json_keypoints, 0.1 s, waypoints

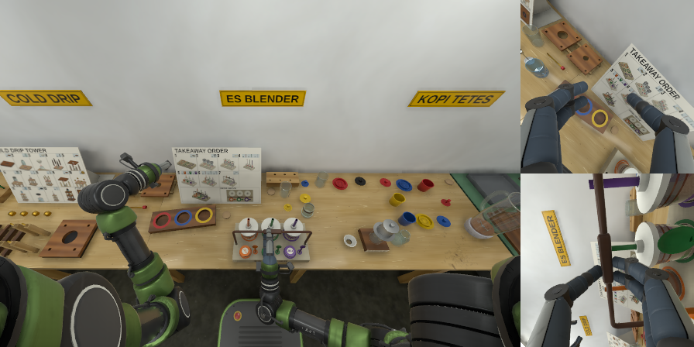R 381 -32 179, 100 0 -3, -3 1 -100, 11, tips 0 -14 145, 12 14 146, -12 14 146. L 525 365 364, 63 25 -74, 59 -77 25, 55, tips 0 37 145, 12 -35 147, -12 -35 147. Base. Head 0 52. Camera 107 1 896, 62 0 -78, 0 -100 0
{"right": {"points": [261.1, -31.7, 182.5, 381.5, -31.6, 194.6, 380.7, -31.4, 164.0], "thumb": [0.0, -13.9, 144.9], "index": [11.5, 13.7, 146.2], "middle": [-11.5, 13.6, 146.4]}, "left": {"points": [449.6, 335.1, 452.3, 547.3, 335.9, 373.2, 503.0, 393.2, 354.4], "thumb": [0.0, 36.5, 145.0], "index": [11.5, -35.3, 146.8], "middle": [-11.5, -35.5, 146.6]}, "base": [0.0, 0.0, 0.000], "head": [-0.001, 0.901]}

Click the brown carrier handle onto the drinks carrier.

{"right": {"points": [261.1, -31.8, 168.5, 381.4, -31.6, 175.3, 380.8, -31.4, 155.3], "thumb": [0.0, 1.0, 138.6], "index": [11.5, 2.5, 141.9], "middle": [-11.5, 2.3, 142.1]}, "left": {"points": [449.4, 334.8, 453.0, 547.0, 335.0, 373.7, 502.5, 392.8, 354.8], "thumb": [0.0, 36.7, 145.0], "index": [11.5, -35.7, 146.9], "middle": [-11.5, -35.8, 146.7]}, "base": [0.3, -0.5, 0.000], "head": [0.003, 0.903]}
